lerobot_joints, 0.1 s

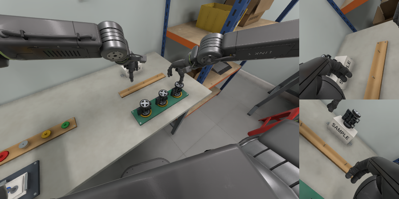R joints -25 123 24 128 -97 39 -134, 464 -236 895, 0 0 -100, 95 32 0, 57, tips 13 4 104, 20 73 106, 5 73 105, -8 34 55, -18 33 49. L joints 118 20 -105 106 78 -63 73, 501 -41 933, 1 -1 -100, -94 35 -1, 64, tips 13 -1 105, 20 -77 106, 6 -78 106, -8 -34 55, -18 -33 50. Torso joints 562. Base. Camera 125 -20 1224, 59 -15 -80, -25 -97 0
{"right_j1.pos": -25.3, "right_j2.pos": 122.5, "right_j3.pos": 23.8, "right_j4.pos": 127.8, "right_j5.pos": -96.8, "right_j6.pos": 38.8, "right_j7.pos": -134.1, "right_grip.pos": 71, "right_thumb_x.pos": 12.6, "right_thumb_y.pos": 3.9, "right_thumb_z.pos": 104.5, "right_index_x.pos": 20.4, "right_index_y.pos": 73.5, "right_index_z.pos": 105.7, "right_middle_x.pos": 5.1, "right_middle_y.pos": 73.3, "right_middle_z.pos": 105.4, "right_ring_x.pos": -8.3, "right_ring_y.pos": 34.3, "right_ring_z.pos": 55.1, "right_little_x.pos": -17.7, "right_little_y.pos": 32.6, "right_little_z.pos": 49.2, "left_j1.pos": 117.6, "left_j2.pos": 19.6, "left_j3.pos": -104.7, "left_j4.pos": 106.0, "left_j5.pos": 77.5, "left_j6.pos": -63.1, "left_j7.pos": 72.5, "left_grip.pos": 80, "left_thumb_x.pos": 12.6, "left_thumb_y.pos": -0.6, "left_thumb_z.pos": 104.9, "left_index_x.pos": 20.2, "left_index_y.pos": -77.4, "left_index_z.pos": 105.5, "left_middle_x.pos": 5.6, "left_middle_y.pos": -77.8, "left_middle_z.pos": 105.8, "left_ring_x.pos": -7.9, "left_ring_y.pos": -33.8, "left_ring_z.pos": 55.0, "left_little_x.pos": -17.8, "left_little_y.pos": -32.6, "left_little_z.pos": 49.7, "t1.pos": 561.9, "forward.pos": 0.0, "left.pos": 0.0, "turn_left.pos": 0.0}

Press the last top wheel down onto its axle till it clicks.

{"right_j1.pos": -27.0, "right_j2.pos": 122.6, "right_j3.pos": 23.3, "right_j4.pos": 128.0, "right_j5.pos": -99.9, "right_j6.pos": 37.5, "right_j7.pos": -132.0, "right_grip.pos": 70, "right_thumb_x.pos": 12.6, "right_thumb_y.pos": 4.8, "right_thumb_z.pos": 104.6, "right_index_x.pos": 20.3, "right_index_y.pos": 73.7, "right_index_z.pos": 105.7, "right_middle_x.pos": 5.0, "right_middle_y.pos": 72.9, "right_middle_z.pos": 105.4, "right_ring_x.pos": -8.3, "right_ring_y.pos": 33.4, "right_ring_z.pos": 55.9, "right_little_x.pos": -17.3, "right_little_y.pos": 32.7, "right_little_z.pos": 49.0, "left_j1.pos": 117.5, "left_j2.pos": 19.4, "left_j3.pos": -104.7, "left_j4.pos": 105.7, "left_j5.pos": 77.6, "left_j6.pos": -63.1, "left_j7.pos": 72.3, "left_grip.pos": 80, "left_thumb_x.pos": 12.6, "left_thumb_y.pos": -0.7, "left_thumb_z.pos": 105.0, "left_index_x.pos": 20.1, "left_index_y.pos": -76.9, "left_index_z.pos": 105.3, "left_middle_x.pos": 5.5, "left_middle_y.pos": -77.4, "left_middle_z.pos": 105.8, "left_ring_x.pos": -7.9, "left_ring_y.pos": -33.8, "left_ring_z.pos": 55.1, "left_little_x.pos": -17.6, "left_little_y.pos": -32.7, "left_little_z.pos": 49.8, "t1.pos": 561.6, "forward.pos": 0.0, "left.pos": -0.1, "turn_left.pos": 0.0}
